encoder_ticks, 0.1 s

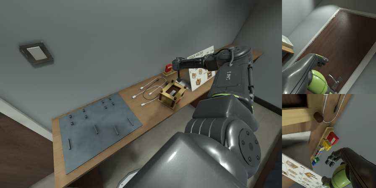R joints -54 105 20 74 28 -47 -2, 418 -793 214, -17 -97 -15, 85 -7 -52, 34, tips 15 23 124, 24 71 126, 6 72 125, -10 40 66, -21 39 59. L joints -48 11 74 143 108 -25 32, 254 431 390, 90 -44 0, -42 -85 -33, 96, tips 15 12 123, 21 -106 124, 4 -106 125, -13 -107 122, -28 -104 102. Torso joints 421. Base. Head -40 45. Camera 81 -59 632, 54 -45 -71, -64 -77 0
1431,3244,2276,2892,2371,1513,2020,34,15,23,124,24,71,126,6,72,125,-10,40,66,-21,39,59,1506,2175,2893,3674,3274,1764,2410,96,15,12,123,21,-106,124,4,-106,125,-13,-107,122,-28,-104,102,421,0,0,2048,1592,2564

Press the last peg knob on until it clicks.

1449,3239,2274,2910,2365,1495,2013,34,15,22,124,24,71,126,6,72,125,-10,40,66,-21,39,60,1514,2180,2892,3659,3282,1757,2402,96,15,12,123,21,-106,124,4,-106,125,-13,-107,122,-28,-104,102,421,-2,-24,2047,1593,2564
